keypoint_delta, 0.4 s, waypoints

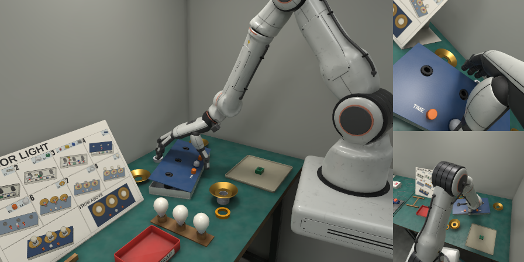R -61 535 1008, -13 99 2, -96 -13 23, 136, tips 22 -30 167, 30 163 168, 5 163 169, -18 164 164, -40 161 136. Base. Camera 594, 0 37 93, 100 1 0

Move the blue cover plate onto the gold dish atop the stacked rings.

R507521500474510504481480505t500500500i500500500m500500500r500501501 B500500500
